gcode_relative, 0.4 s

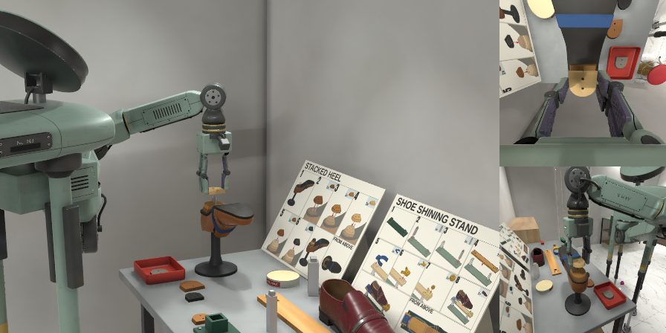R 700 -2 240, 0 0 -100, -90 43 0, 47. Camera -824 -1414 731, 75 63 -21, 64 -76 0

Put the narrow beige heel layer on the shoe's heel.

G91 G1 X-0.3 Y0.9 Z-5.6 A0.0 B0.0 C0.0 S38.2
